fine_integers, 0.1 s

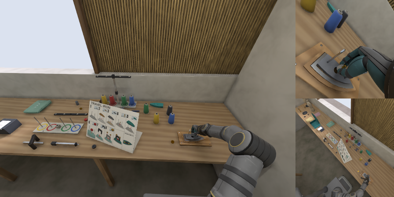R 570 -165 848, 2 3 -100, 100 -1 2, 10, tips 12 27 104, 17 49 106, 3 50 106. Base. Camera 27 162 1574, 80 3 -59, 4 -100 0
56989,-16493,84790,-22283,-22072,-514,1036,1170,2650,10411,1706,4926,10564,316,4966,10553,0,0,0

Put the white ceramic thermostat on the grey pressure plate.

56894,-16511,83998,-22400,-22198,-445,0,1346,4136,9918,1657,3826,10163,352,4547,10397,0,1,0
